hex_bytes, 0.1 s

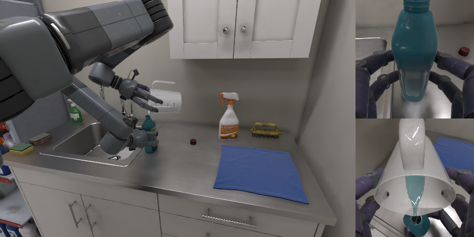R -117 283 873, 82 54 18, 21 1 -98, 101, tips 22 -60 176, 22 60 176, -22 61 176, -22 -60 176. L -161 459 860, 36 38 85, 92 0 -39, 47, tips 22 33 175, 22 -33 175, -22 -34 175, -22 33 175. Camera 548, -2 40 92, 100 4 0

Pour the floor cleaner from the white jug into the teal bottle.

7FE7FC7FB7FB8167FA6EF800800800800800800800800800800800800800800800800800800C9F800800800800800800800800800800800800
